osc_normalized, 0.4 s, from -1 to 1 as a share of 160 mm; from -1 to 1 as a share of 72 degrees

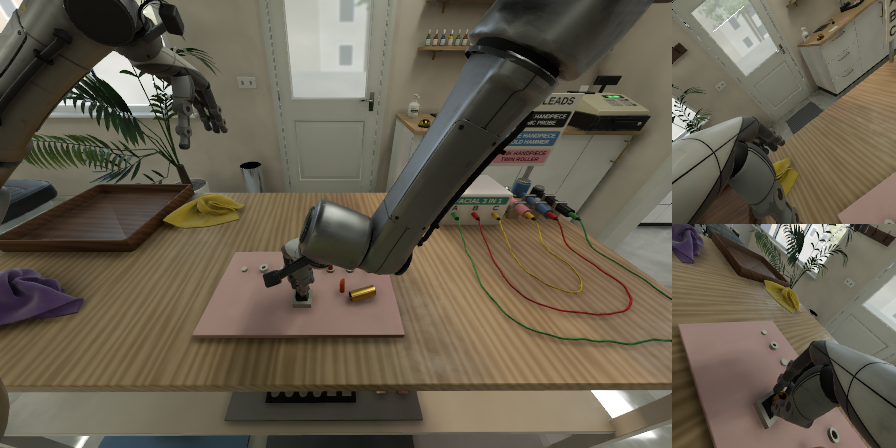R 449 97 64, -2 2 -100, 84 54 -1, 7, tips 16 38 135, 25 61 136, 6 61 135, -11 55 131. L 606 296 331, 0 0 -100, -100 0 0, 104, tips 9 10 133, 25 -112 135, 7 -113 135, -11 -113 131. Camera 141 7 450, 81 4 -59, 5 -100 0

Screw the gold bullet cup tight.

[0.001, -0.004, -0.005, -0.002, 0.001, -0.660, 1.00, 0.000, 0.000, 0.000, 0.000, 0.000, 0.000, 0.000, 0.000, 0.000, 0.000, 0.000, 0.000, 0.002, -0.003, -0.001, 0.000, 0.000, 0.000, -1.00, 0.000, 0.000, 0.000, 0.000, 0.000, 0.000, 0.000, 0.000, 0.000, 0.000, 0.000, 0.000]
